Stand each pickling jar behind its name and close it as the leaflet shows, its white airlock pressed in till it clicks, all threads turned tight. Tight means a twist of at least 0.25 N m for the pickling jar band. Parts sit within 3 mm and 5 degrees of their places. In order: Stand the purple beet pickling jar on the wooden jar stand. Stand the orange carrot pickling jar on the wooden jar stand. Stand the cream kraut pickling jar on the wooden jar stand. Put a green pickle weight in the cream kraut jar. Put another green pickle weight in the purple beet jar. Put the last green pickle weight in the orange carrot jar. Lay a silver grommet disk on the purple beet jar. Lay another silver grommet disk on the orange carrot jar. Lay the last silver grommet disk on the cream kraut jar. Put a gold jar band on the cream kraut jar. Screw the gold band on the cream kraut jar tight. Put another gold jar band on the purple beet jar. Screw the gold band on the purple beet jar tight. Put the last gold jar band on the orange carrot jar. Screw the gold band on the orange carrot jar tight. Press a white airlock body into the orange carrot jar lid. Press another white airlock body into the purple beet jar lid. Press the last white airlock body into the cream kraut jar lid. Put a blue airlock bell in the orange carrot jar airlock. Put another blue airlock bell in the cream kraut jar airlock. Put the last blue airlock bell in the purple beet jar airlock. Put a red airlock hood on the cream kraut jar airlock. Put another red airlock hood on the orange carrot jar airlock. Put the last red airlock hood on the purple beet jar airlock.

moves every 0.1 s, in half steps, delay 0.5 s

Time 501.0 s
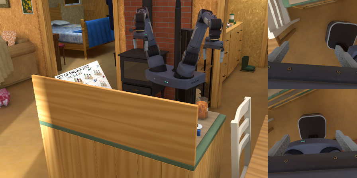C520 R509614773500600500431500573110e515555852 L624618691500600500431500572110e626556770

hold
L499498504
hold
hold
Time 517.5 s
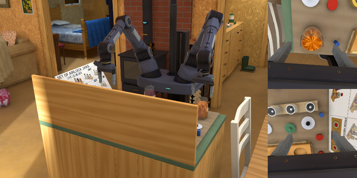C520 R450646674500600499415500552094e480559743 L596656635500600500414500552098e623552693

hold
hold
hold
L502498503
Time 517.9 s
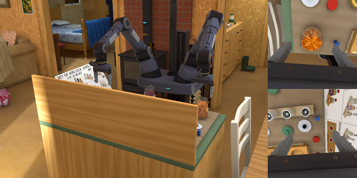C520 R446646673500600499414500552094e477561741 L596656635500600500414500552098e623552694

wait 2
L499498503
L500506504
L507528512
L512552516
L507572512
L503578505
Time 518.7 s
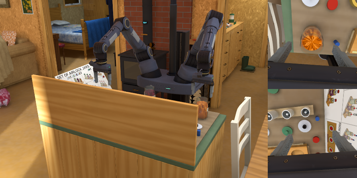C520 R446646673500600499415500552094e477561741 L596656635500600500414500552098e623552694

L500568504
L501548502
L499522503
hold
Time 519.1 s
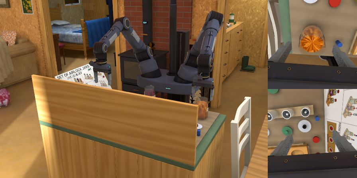C520 R446646673500600499415500552094e477561741 L598662637500600500414500552098e623553692

hold
hold
L501500502499500498460
L501500502499500498460
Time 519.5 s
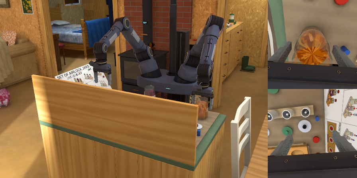C520 R446646673500600499415500552094e477561741 L598677637500600500414500552098e621558683

L499498503500500500460
hold
L501498502500500500460
L499498503500500500490
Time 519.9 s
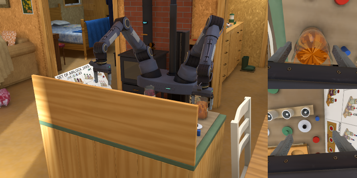C520 R446646673500600499415500552094e477561741 L598677637500600500414500552098e621558682

L496490505500500500490
L485464511500500500490
L468438521
L446428535
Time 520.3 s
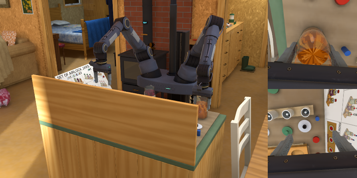C520 R446646673500600499415500552094e477561741 L598677637500600500414500551073e621558682

L430430547
L421434552
L420436550
L420440550
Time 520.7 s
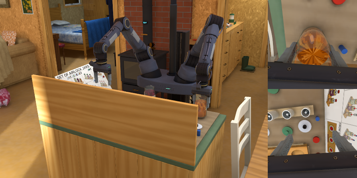C520 R446646673500600500415500552094e477561741 L596673639500600500414500551073e621557684

L423440551
L421440552
L423442551
L420444550
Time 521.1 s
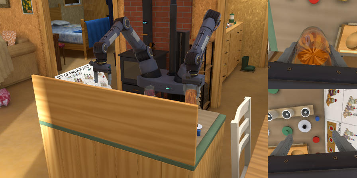C520 R446646673500600499415500552094e478561741 L583661647501600500414501551073e619550694

L417448552
L416456555
L413462557e467504478
L413470557
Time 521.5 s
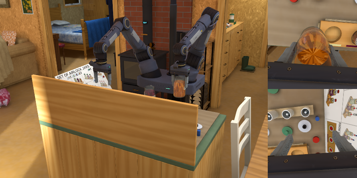C520 R446646673500600499415500552094e477561741 L567649657501600500414501551073e618548699

L411474558
L412478560
L410482561
L410488561
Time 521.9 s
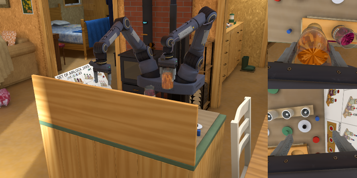C520 R446646673500600499415500552094e478561741 L547638670501600500414501551073e613547699

L411492558
L411498558
L414508556
L419526556
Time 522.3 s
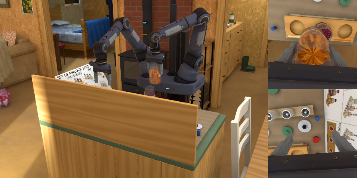C520 R446646673500600499415500552094e478561741 L528634682501600500414501551073e602548694

L430546547
L450570533
L471588519e441536490
L491596508e453536483
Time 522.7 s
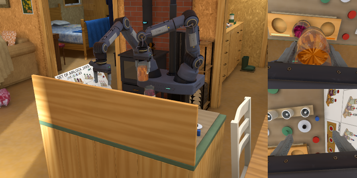C520 R446646673500600499415500552094e478561741 L511633692501600500414501551073e585551692

R503498501 L501594502
L506576499
L506550499
L504524500
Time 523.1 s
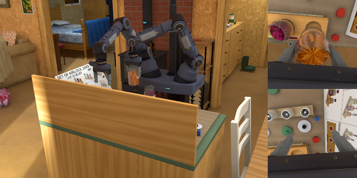C520 R446646673500600499415500552094e478561741 L495646703501600500414501551073e568557693

L503502501
hold
hold
hold
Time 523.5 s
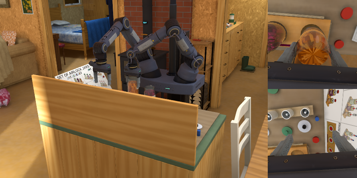C520 R446646673500600499415500552094e477561741 L494665703500600500414500551073e559563691

hold
L504494500
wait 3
L503496501
L503500498
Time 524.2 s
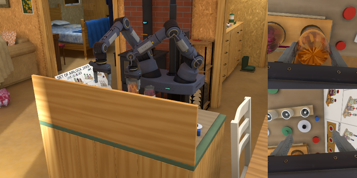C520 R446646673500600499415500552094e477561741 L494667703500600500414500551073e558564690

L507504496
L507506496
L504506500
L503508501
L504508502
L503506501
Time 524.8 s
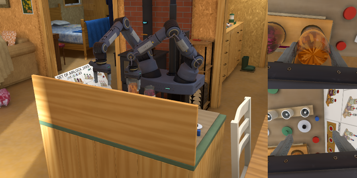C520 R446646673500600499415500552094e477561741 L494667703500600500414500551073e558564690

L503504501
L503506501
L503506501
L503506501
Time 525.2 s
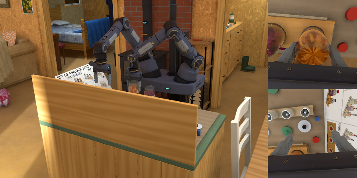C520 R446646673500600499415500552094e477561741 L495670702500600500414500551073e557565690

L503506501
L504508502
L503504501
hold
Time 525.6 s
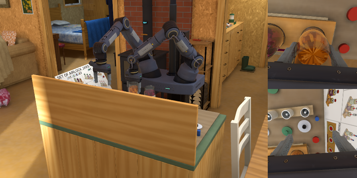C520 R446646673500600499415500552094e477561741 L495672702500600500414500551073e556566689

L503494501
hold
hold
hold
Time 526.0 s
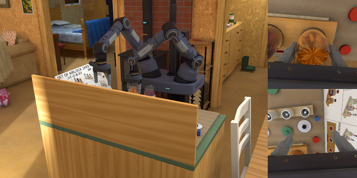C520 R446646673500600499415500552094e477561741 L495674702500600500414500551073e555567689

hold
hold
L503498501500500500525
hold
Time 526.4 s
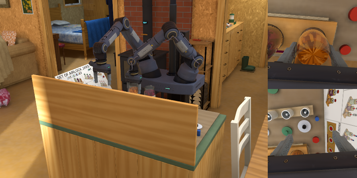C520 R446646673500600499415500552094e477561741 L495674702500600500414500551073e555567689

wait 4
L501488502
L501462502
L503436501
L503416498
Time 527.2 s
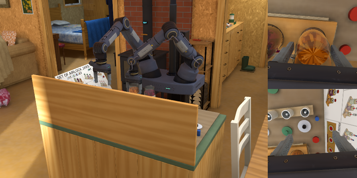C520 R446646673500600499415500552094e477561741 L495674702500600500414500552094e555567689

L510416481
L522432450
L533454421
L538478405
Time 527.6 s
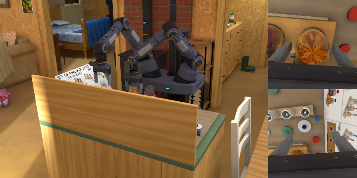C520 R446646673500600499415500552094e477561741 L495673702500600500414500551098e556566690

L539494399
L538500402
L540500401e535512464
L540500401e532514463
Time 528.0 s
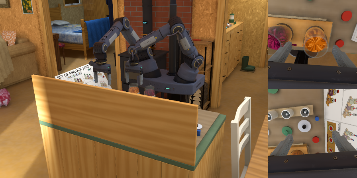C520 R446646673500600499415500552094e477561741 L497655697500600500414500552098e566560690

L541500398e530516467
L541502398e524518470
L541502398e522522469
L540500401e519522468
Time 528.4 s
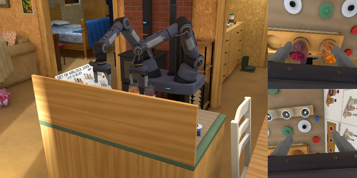C520 R446646673500600499415500552094e477561741 L504652676500600500414500552098e575560683

L540500401e514526469
L539500399e512530468
L539502399
L539500399
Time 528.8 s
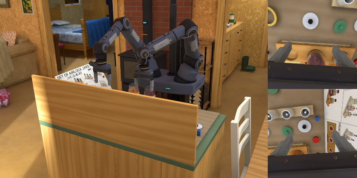C520 R446646673500600499415500552094e477561741 L512653655500600500414500552098e581563676

L538500405
L538500405
L534506414
L524516438
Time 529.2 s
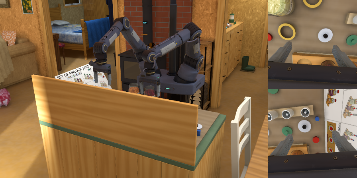C520 R446646673500600499415500552094e477561741 L521653634500600500414500552098e585568670

L516518463
L506510487
hold
hold
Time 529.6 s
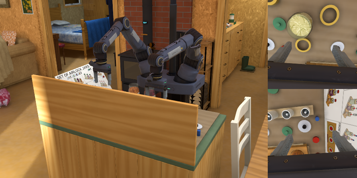C520 R446646673500600499415500552094e477561741 L529653612500600501414500552098e585576663

L501498502498500501500
L501498502
hold
L499510503
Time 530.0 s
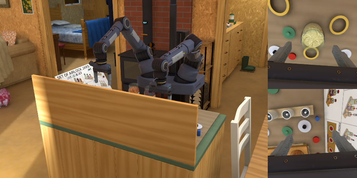C520 R446646673500600499415500552094e477561741 L532656603500600500414500552098e584582660

L497534499
L497560499
L500574500
L501574502
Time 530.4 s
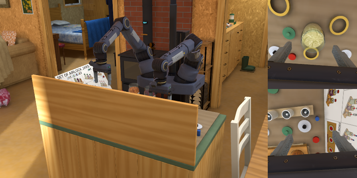C520 R446646673500600499415500552094e477561741 L532656603500600500414500552098e585582660

L501560502
L502540503
L502518503
hold
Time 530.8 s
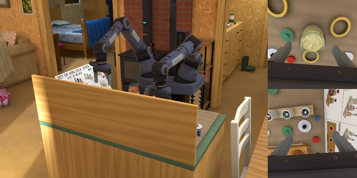C520 R446646673500600499415500552094e477561741 L532663602500600500414500552098e584585658

hold
hold
hold
hold
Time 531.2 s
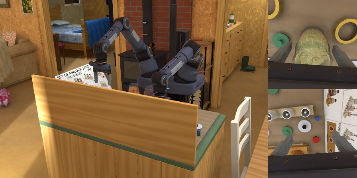C520 R446646673500600499415500552094e477561741 L532677602500600500414500552098e582590656

L499496503
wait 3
L501498502500500500460
L501498502500500500460
L499500503500500500460
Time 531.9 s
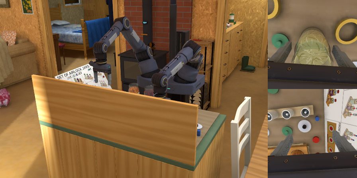C520 R446646673500600499415500552094e477561741 L531677602500600500414500552098e582590656

L500500504500500500460
L502498503500500500460
L502498503500500500490
L502482503500500500490
L502450503500500500490
L503422517e518462515
L511412547
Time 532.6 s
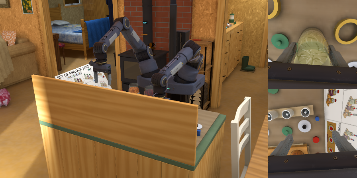C520 R446646673500600499415500552094e477561741 L531677602500600500414500552075e582590656

L519434577
L524466595
L525490603
L526498605
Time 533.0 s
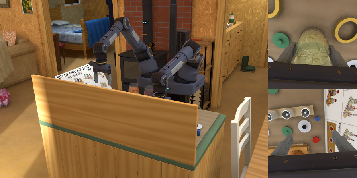C520 R446646673500600499415500552094e477561741 L532674603500600500414500552075e583588657

L526500605
L528502609
L528502609
L527500607
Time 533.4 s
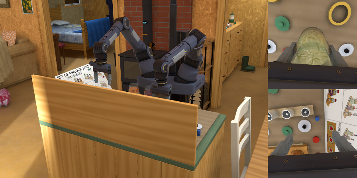C520 R446646673500600499415500552094e478561741 L534662614500600499414500552075e591573664

L527500607e523472535
L525502603e521476532
L522506591e511482528
L517512571e501490518
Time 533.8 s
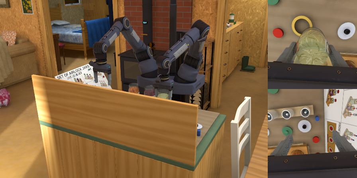C520 R446646673500600499415500552094e477561741 L540662636500600499414500552075e598562673

L511512544e497498506
L505506518e496500500
Le497502499
hold
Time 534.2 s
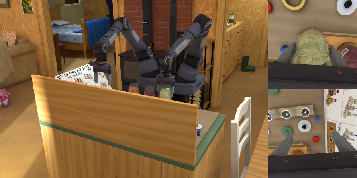C520 R446646673500600499415500552094e477561741 L546664661500600499414500551075e603555682

hold
L501496502
L501500502
L501506502
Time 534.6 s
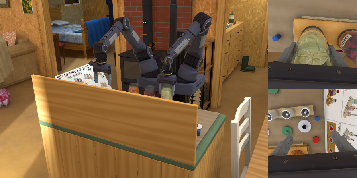C520 R446646673500600499415500552094e477561741 L548667671500600500414500552075e603554684

L501508502
L502508503
L502506503
L501506502
L501506502
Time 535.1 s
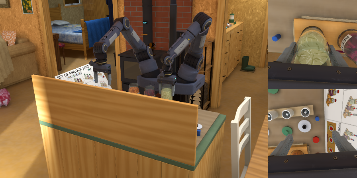C520 R446646673500600499415500552094e477561741 L548667671500600500414500552075e603554684

L501506502
L501506502
L501506502
L501506502
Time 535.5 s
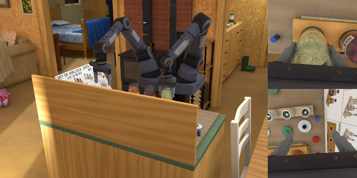C520 R446646673500600499415500552094e477561741 L548670671500600500414500551075e601555683

L501508502
L502506503
L500502504
hold
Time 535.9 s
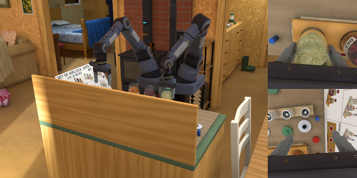C520 R446646673500600499415500552094e477561741 L548672671500600500414500552075e600556681

L501494502
hold
hold
hold
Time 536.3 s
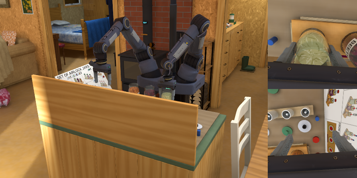C520 R446646673500600499415500552094e477561741 L548675671500600500414500552075e599556680

hold
hold
L501496502500500500519
L501500502
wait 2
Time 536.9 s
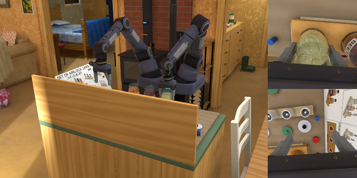C520 R446646673500600499415500552094e477561741 L548675671500600500414500552075e599556680

hold
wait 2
L501482502
L501456502
L501428502
